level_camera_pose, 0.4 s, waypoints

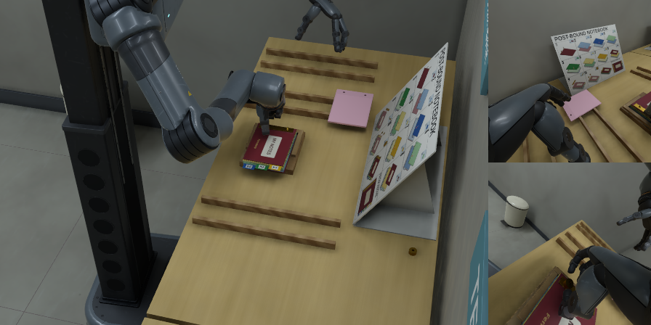R 36 1242 1516, 1 100 0, 12 0 99, 18, tips 17 22 107, 26 70 109, 6 43 75, -13 40 67. L 185 1129 1735, -25 88 -41, -90 -5 43, 96, tips 17 12 122, 29 -105 124, 6 -107 125, -18 -107 121. Base. Camera 1288, -1 67 74, 100 2 0
R509810629501600500512500599018t500500500i500500500m500500500r500500500 L546782684475588459410495543096t500500500i500500500m500500500r500500500 B500500500

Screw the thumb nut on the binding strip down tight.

R509810629501600499445501583019t500499500 L547782684475588459410495543096t500501500m500499500r500500501
